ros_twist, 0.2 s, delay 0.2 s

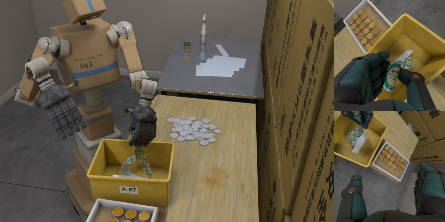R 702 -355 494, 48 21 -85, 87 -22 44, 156, tips 0 -96 181, 43 93 184, 14 93 184, -14 93 184, -43 93 184. L 699 -53 285, 25 -42 -87, -97 -13 -21, 0, tips 0 11 179, 43 -9 183, 14 -9 183, -14 -9 183, -43 -9 183. Camera 1900 -667 1301, -71 46 -53, 55 83 -1

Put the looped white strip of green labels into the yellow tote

right_twist: {linear: {x: 0.000, y: 0.000, z: 0.000}, angular: {x: 0.00, y: 0.00, z: 0.00}}
right_gripper: {position: 0.156}
right_thumb: {thumb_x: 0.000, thumb_y: 0.000, thumb_z: 0.000}
right_index: {index_x: 0.000, index_y: 0.000, index_z: 0.000}
right_middle: {middle_x: 0.000, middle_y: 0.000, middle_z: 0.000}
right_ring: {ring_x: 0.000, ring_y: 0.000, ring_z: 0.000}
right_little: {little_x: 0.000, little_y: 0.000, little_z: 0.000}
left_twist: {linear: {x: 0.011, y: 0.001, z: -0.172}, angular: {x: 0.11, y: 0.09, z: -0.01}}
left_gripper: {position: 0.000}
left_thumb: {thumb_x: 0.000, thumb_y: 0.000, thumb_z: 0.000}
left_index: {index_x: 0.000, index_y: 0.000, index_z: 0.000}
left_middle: {middle_x: 0.000, middle_y: 0.000, middle_z: 0.000}
left_ring: {ring_x: 0.000, ring_y: 0.000, ring_z: 0.000}
left_little: {little_x: 0.000, little_y: 0.000, little_z: 0.000}
